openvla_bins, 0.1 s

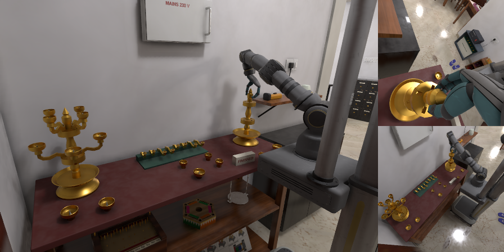R 354 -179 1265, -28 84 47, 80 47 -36, 27, tips 12 19 105, 21 59 105, 5 58 105. Base. Camera 523, 1 -95 -32

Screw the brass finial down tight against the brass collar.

128 128 128 128 128 128 66 125 112 132 129 138 130 128 135 131 128 128 128
